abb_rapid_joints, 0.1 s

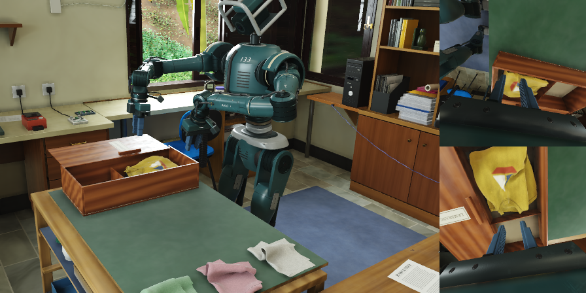R joints 84 20 -85 78 80 -89 58, 542 -70 255, 9 1 -100, 1 100 1, 31. L joints 77 49 -88 116 87 -69 -24, 398 107 221, 0 -35 -94, 100 0 0, 29. Torso joints 498. Base. Camera 1238 1459 764, -55 -77 -32, -82 57 3
T_ROB_R: MoveAbsJ [84.2,19.9,-85.0,78.3,79.7,-88.5,58.4], vmax, fine, tool0;
T_ROB_R: g_MoveTo 31.1;
T_ROB_L: MoveAbsJ [77.0,48.5,-87.5,116.0,87.2,-68.5,-24.0], vmax, fine, tool0;
T_ROB_L: g_MoveTo 29.5;
Set_torso [498.2];
Set_base [0.0,0.0,0.0];

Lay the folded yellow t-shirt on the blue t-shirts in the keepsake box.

T_ROB_R: MoveAbsJ [83.6,19.2,-85.3,77.9,79.2,-88.0,58.8], vmax, fine, tool0;
